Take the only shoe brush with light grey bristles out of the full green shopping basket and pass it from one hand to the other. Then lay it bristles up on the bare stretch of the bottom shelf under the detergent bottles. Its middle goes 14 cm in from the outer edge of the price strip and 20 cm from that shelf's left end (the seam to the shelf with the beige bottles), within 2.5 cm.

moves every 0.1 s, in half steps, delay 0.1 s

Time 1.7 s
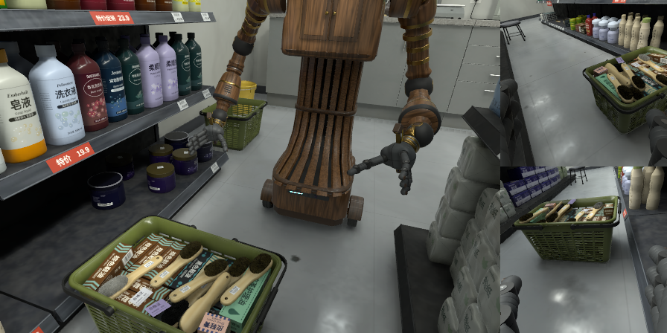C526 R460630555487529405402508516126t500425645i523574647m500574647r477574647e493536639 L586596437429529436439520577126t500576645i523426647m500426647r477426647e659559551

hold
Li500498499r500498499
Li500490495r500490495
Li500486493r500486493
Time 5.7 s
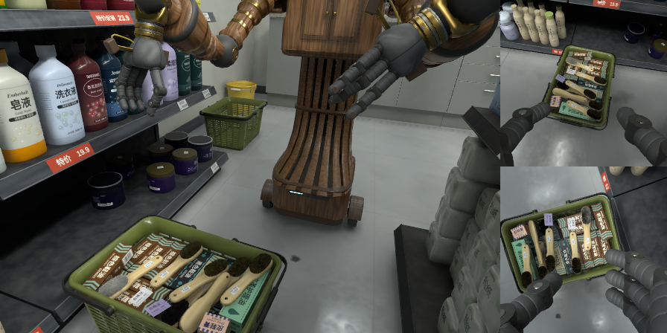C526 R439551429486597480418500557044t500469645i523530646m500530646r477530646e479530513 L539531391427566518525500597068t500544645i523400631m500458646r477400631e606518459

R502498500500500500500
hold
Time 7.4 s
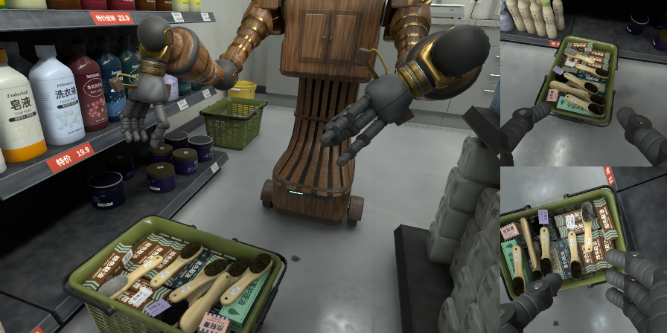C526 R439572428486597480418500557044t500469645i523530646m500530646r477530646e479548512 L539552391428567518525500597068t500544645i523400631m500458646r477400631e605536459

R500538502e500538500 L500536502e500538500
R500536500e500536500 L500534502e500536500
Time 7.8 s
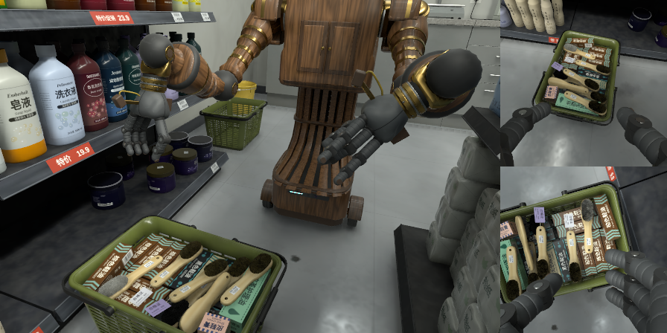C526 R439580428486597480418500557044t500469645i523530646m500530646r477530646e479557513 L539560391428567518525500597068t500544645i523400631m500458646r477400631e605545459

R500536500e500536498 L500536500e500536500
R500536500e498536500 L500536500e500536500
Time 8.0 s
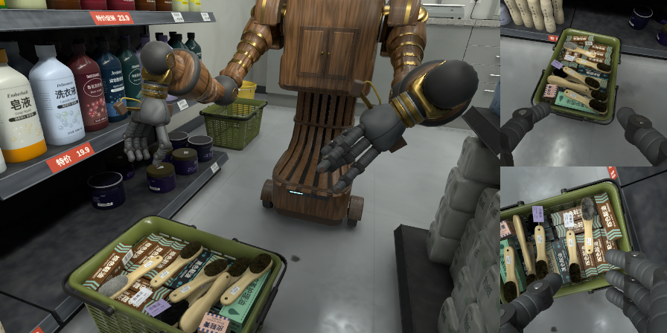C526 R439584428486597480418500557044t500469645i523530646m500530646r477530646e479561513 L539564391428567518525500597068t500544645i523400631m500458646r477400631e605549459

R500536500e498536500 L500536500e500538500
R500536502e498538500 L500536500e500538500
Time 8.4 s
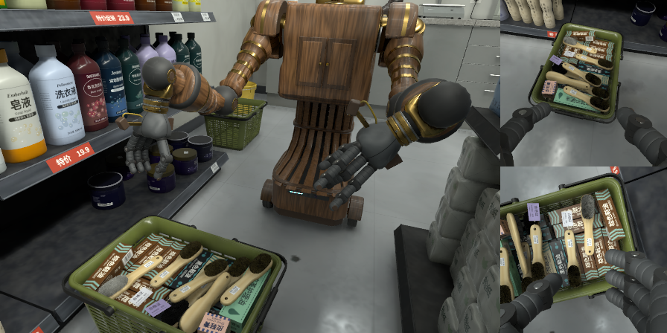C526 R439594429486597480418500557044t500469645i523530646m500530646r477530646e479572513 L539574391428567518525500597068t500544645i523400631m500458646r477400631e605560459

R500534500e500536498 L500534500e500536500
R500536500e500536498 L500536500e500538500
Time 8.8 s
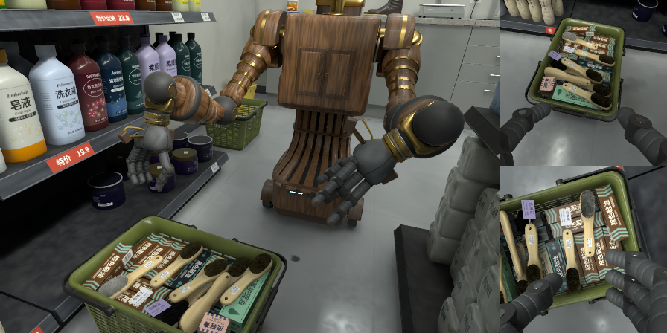C526 R439602428486597480418500557044t500469645i523530646m500530646r477530646e479580513 L539582391428567518525500597068t500544645i523400631m500458646r477400631e605568459

R500536500e500538498 L500536500e500538500
R500540500e500540500 L500540500e500540500
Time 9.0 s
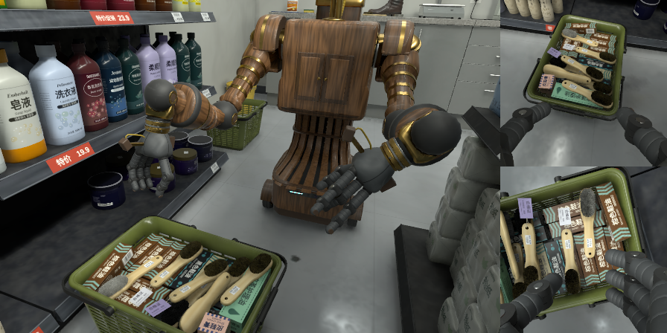C526 R439605428486597480418500557044t500469645i523530646m500530646r477530646e479582513 L539585391428567518525500597068t500544645i523400631m500458646r477400631e605570459

R502540502e500540500 L500540500e500540500
R502536502e500538500 L500536500e500538500
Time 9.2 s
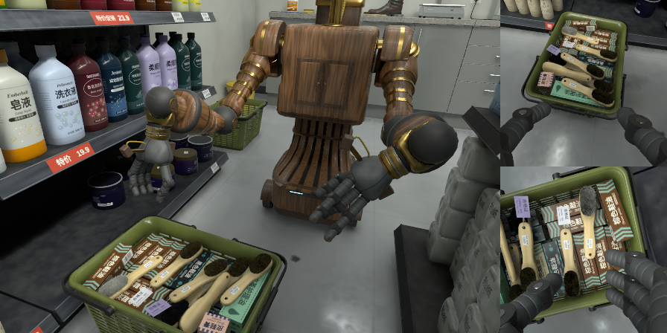C526 R439610428486597480418500557044t500469645i523530646m500530646r477530646e479586512 L539590391428567518525500597068t500544645i523400631m500458646r477400631e605574459

R500536500e500536498 L500536500e500538500
R500536500e498536498 L500536502e500538500
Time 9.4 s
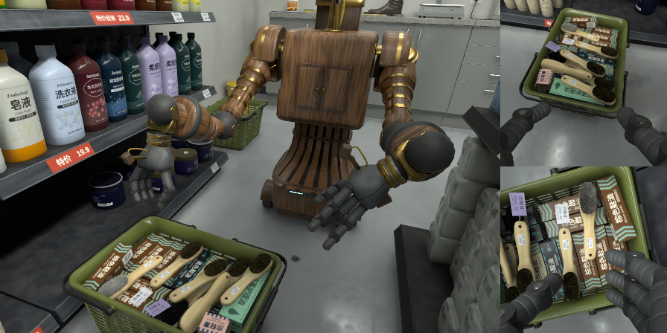C526 R439614429486597480418500557044t500469645i523530646m500530646r477530646e479591513 L539594391428567518525500597068t500544645i523400631m500458646r477400631e605579459

R500536500e500536498 L500536502e500538500
R500536500e500536498 L500536500e500536500
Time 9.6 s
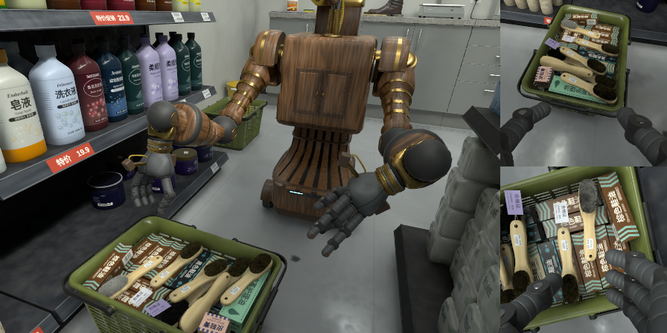C526 R439618428486597480418500557044t500469645i523530646m500530646r477530646e479595513 L539598391428567518525500597068t500544645i523400631m500458646r477400631e605583459

R500538500e500536500 L500538500e500538500
R500538500e500536500 L500536500e500538500
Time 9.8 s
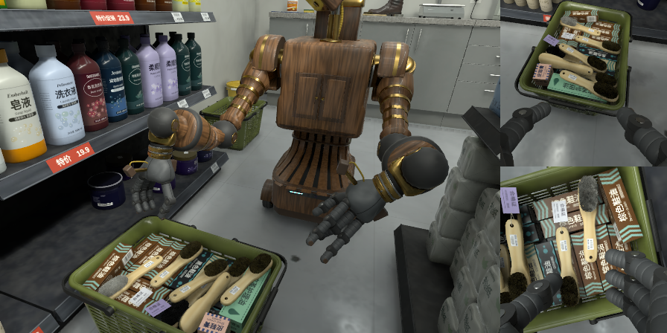C526 R439623428486597480418500557044t500469645i523530646m500530646r477530646e479601513 L539603391428567518525500597068t500544645i523400631m500458646r477400631e605589459

R500536500e500536498 L500534500e500536500
R500532500e498536498 L500534500e500536498
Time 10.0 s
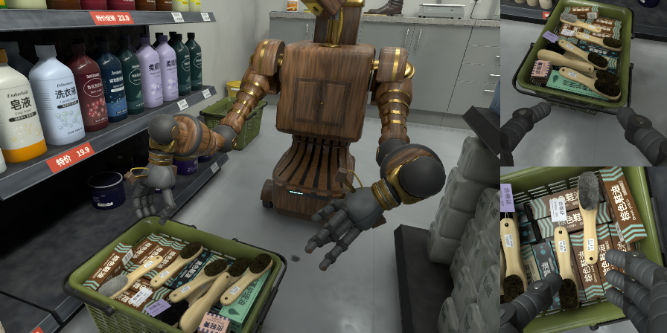C526 R439627428486597480418500557044t500469645i523530646m500530646r477530646e479603513 L539606391428567518525500597068t500544645i523400631m500458646r477400631e605591459

R500536500e500538498 L500538500e500538500
R500538502e500538500 L500538500e500540500
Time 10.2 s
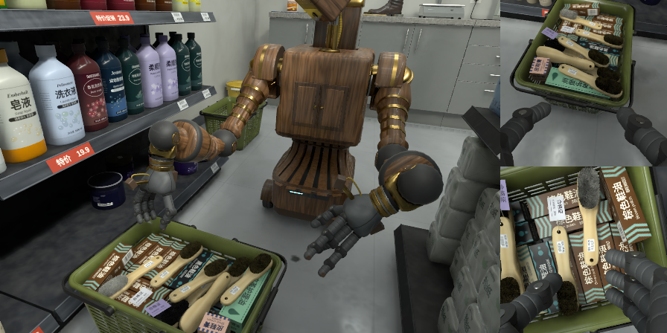C526 R439630428486597480418500557044t500469645i523530646m500530646r477530646e479607512 L539610391428567518525500597068t500544645i523400631m500458646r477400631e605595459

R500538502e500538500 L500536500e500538500
R500536500e500538500 L500536500e500538500
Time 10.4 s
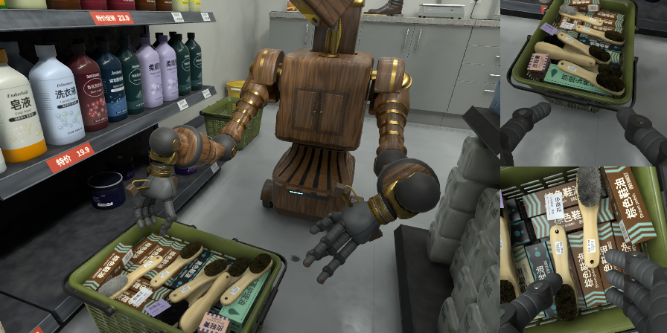C526 R439636429486597480418500557044t500469645i523530646m500530646r477530646e479614513 L539616391428567518525500597068t500544645i523400631m500458646r477400631e605602459

R500534500e500536498 L500536500e500538500
R500530500e498534498 L500530502e500536498
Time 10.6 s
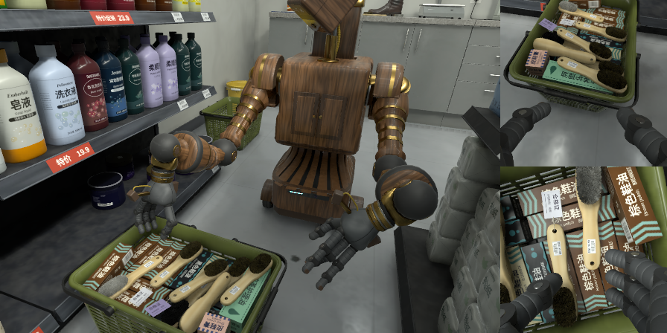C526 R439639428486597480418500557044t500469645i523530646m500530646r477530646e479616513 L539619391428567518525500597068t500544645i523400631m500458646r477400631e605604459

R500522500e499530496 L502522502e500532498
R500516500e498522498 L500516500e500522498
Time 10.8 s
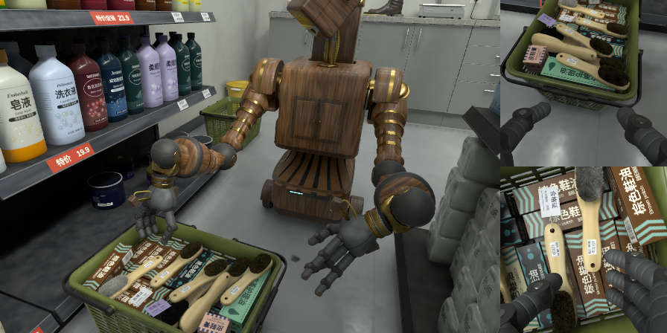C526 R439643428486597480418500557044t500469645i523530646m500530646r477530646e479620512 L539623391428567518525500597068t500544645i523400631m500458646r477400631e605608459

R500510500e500512498 L500510498e500510498
L500502500
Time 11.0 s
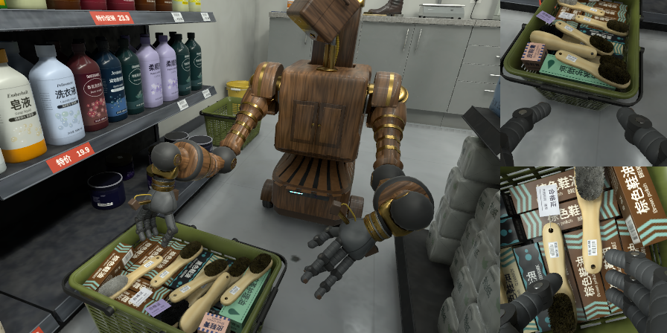C526 R439645428486597480418500557044t500469645i523530646m500530646r477530646e479623512 L539625391428567518525500597068t500544645i523400631m500458646r477400631e605611459

hold
hold
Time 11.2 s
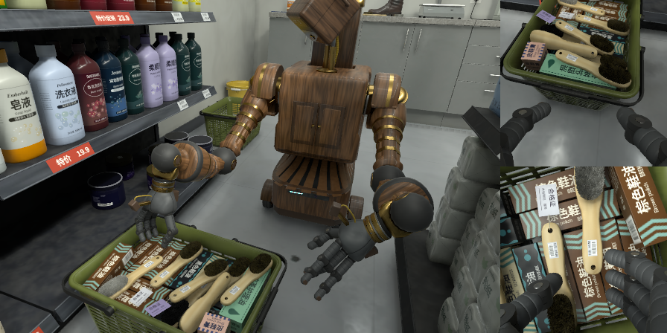C526 R439645428486597480418500557044t500469645i523530646m500530646r477530646e479623512 L539625391428567518525500597068t500544645i523400631m500458646r477400631e605611459

R500502500502500498500
R492512497507500495500
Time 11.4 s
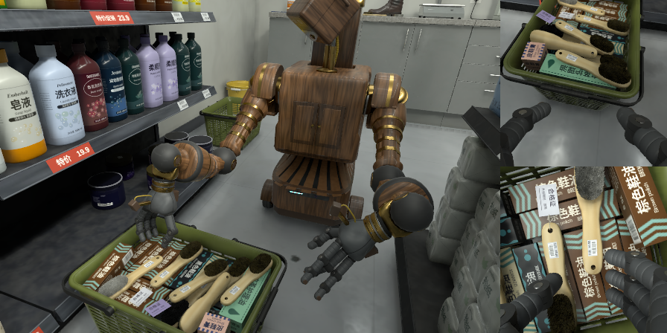C526 R439645428486597480418500557044t500469645i523530646m500530646r477530646e479623512 L539625391428567518525500597068t500544645i523400631m500458646r477400631e605611459

R485524492513502494500
R481530488517502492500
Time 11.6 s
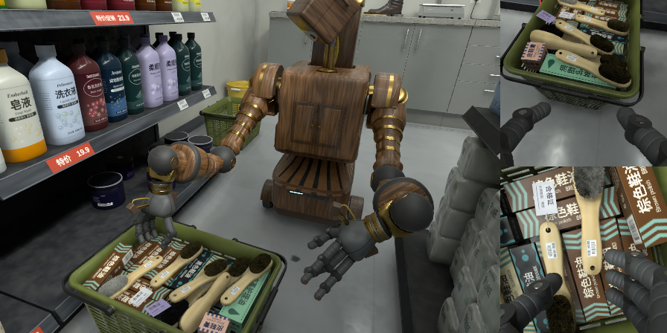C526 R438647428489598484418500557044t500469645i523530646m500530646r477530646e478621511 L539625391428567518525500597068t500544645i523400631m500458646r477400631e605611459

R479532487517502490500
R479532489515502492500
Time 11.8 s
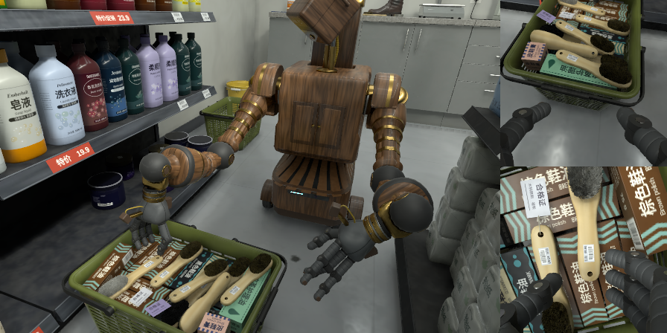C526 R436651426492599491418499557044t500469645i523530646m500530646r477530646e477616508 L538625391428567518525500597068t500544645i523400631m500458646r477400631e605611458

R487534492513502494500
R488538496511502495500
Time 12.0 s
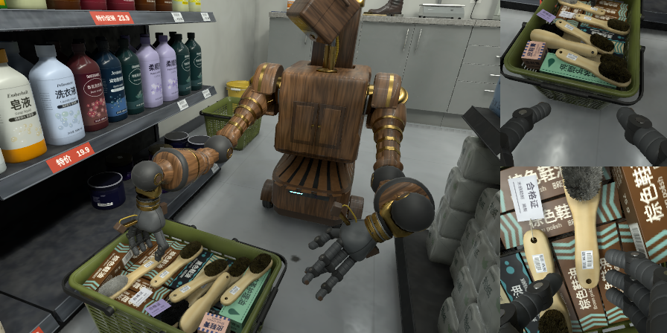C526 R434655425495600497418498558044t500469645i523530646m500530646r477530646e476608504 L540625391428567518525500597068t500544645i523400631m500458646r477400631e606611459

R490536501
R494526501
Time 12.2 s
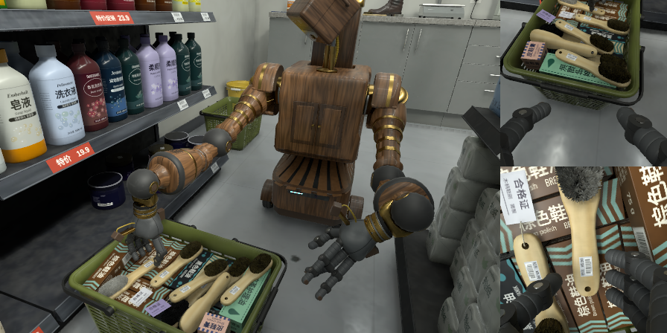C526 R433660425497600501419497558044t500469645i523530646m500530646r477530646e475600501 L539625391428567518525500597068t500544645i523400631m500458646r477400631e605611459

R498514502500502500500
hold
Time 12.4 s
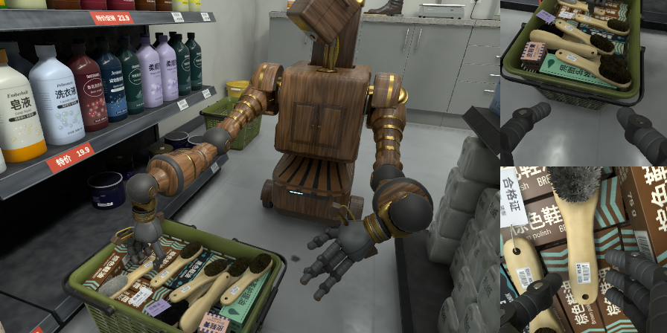C526 R433662426497600501419497559044t500469645i523530646m500530646r477530646e475600501 L538625391428567519525500597068t500544645i523400631m500458646r477400631e605611459

hold
hold
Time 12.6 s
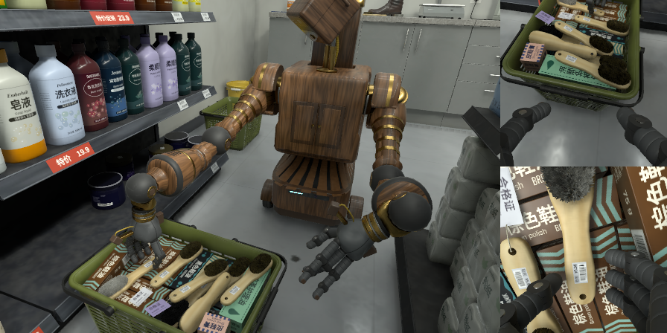C526 R432662426497600501419497559044t500469645i523530646m500530646r477530646e474600501 L538625391428567519525500597068t500544645i523400631m500458646r477400631e605611459

R505500495 L506500499
hold
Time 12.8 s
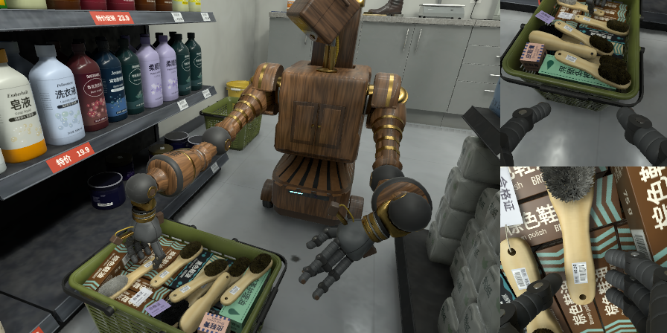C526 R432662426497600501419497559044t500469645i523530646m500530646r477530646e474600501 L538625391428567519525500597068t500544645i523400631m500458646r477400631e605611459

R502500496 L502500498
R501506496500498500500
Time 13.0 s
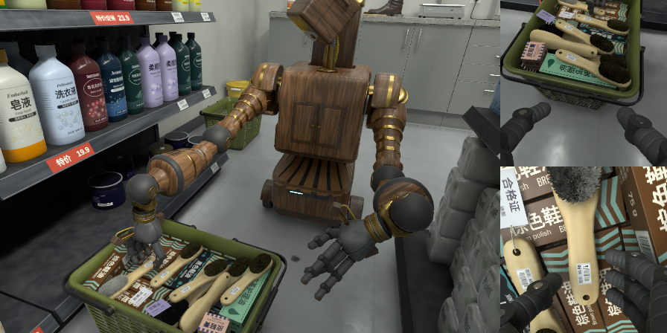C526 R433662425497600501419497559044t500469645i523530646m500530646r477530646e475598500 L539625391428567518525500597068t500544645i523400631m500458646r477400631e605611459

R501506492 L500498500
R501506496 L500498502
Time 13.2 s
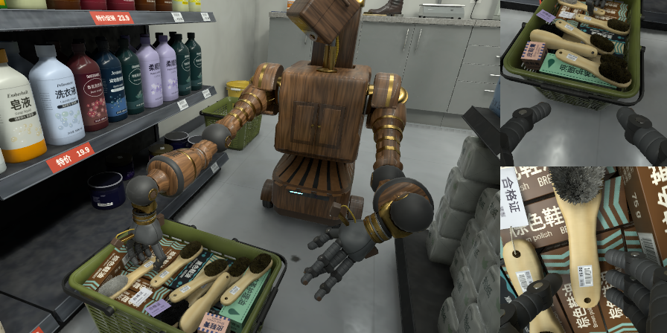C526 R433663424497600501419497558044t500469645i523530646m500530646r477530646e475594499 L539625391428567518525500597068t500544645i523400631m500458646r477400631e605611459

R500508500498500500500
R500514502
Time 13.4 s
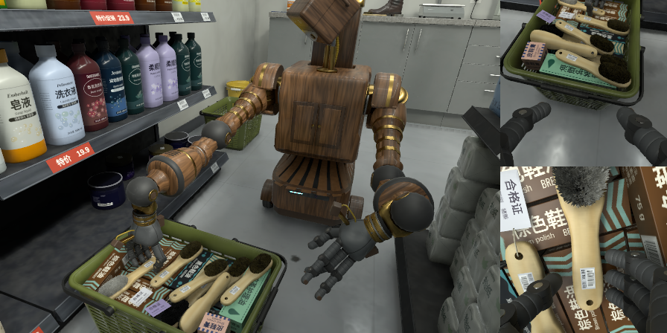C526 R433664424497600500419497558044t500469645i523530646m500530646r477530646e475594499 L539625391428567518525500597068t500544645i523400631m500458646r477400631e605611459

R500510500
R500498500
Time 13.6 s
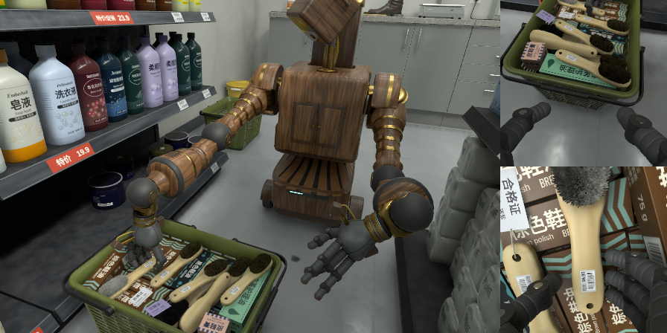C526 R433664424497600500419498558044t500469645i523530646m500530646r477530646e475595499 L539625391428567518525500597068t500544645i523400631m500458646r477400631e605611459

Rt500499500
hold
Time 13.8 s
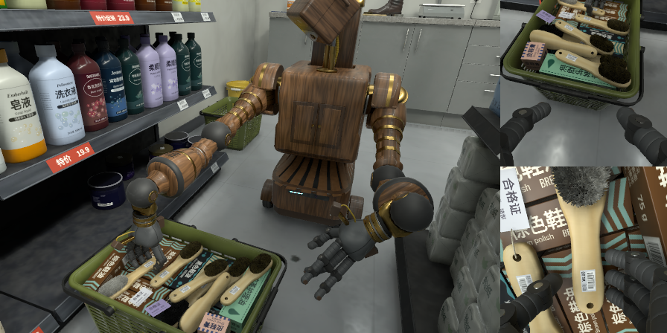C526 R433664424497600500419498558044t500469645i523530646m500530646r477530646e475595499 L539625391428567518525500597068t500544645i523400631m500458646r477400631e605611459

hold
hold
